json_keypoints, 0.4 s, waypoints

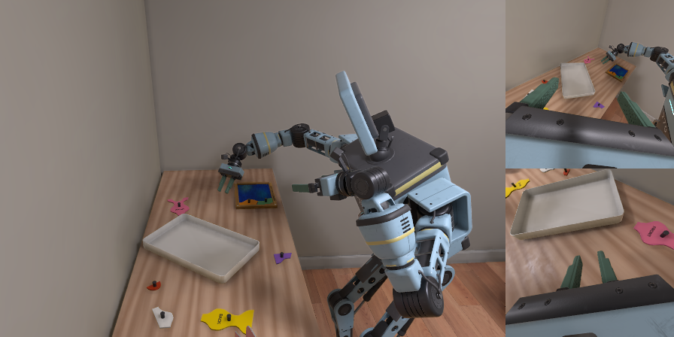R 559 -528 122, 53 51 -68, 70 -72 1, 29. L 455 161 473, 33 -87 -38, -94 -34 -5, 110. Base. Camera 925 1077 980, -28 -87 -41, -95 30 1
{"right": {"points": [494.9, -589.5, 202.9, 541.3, -510.7, 121.3, 575.8, -546.2, 121.7]}, "left": {"points": [415.9, 265.0, 518.6, 394.4, 139.3, 470.1, 516.6, 183.0, 476.8]}, "base": [0.0, 0.0, 0.000]}

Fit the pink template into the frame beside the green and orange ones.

{"right": {"points": [494.8, -590.0, 202.6, 541.2, -511.2, 121.1, 575.7, -546.7, 121.5]}, "left": {"points": [415.9, 264.4, 518.7, 394.2, 138.7, 470.2, 516.5, 182.3, 476.9]}, "base": [94.8, 14.5, 0.033]}
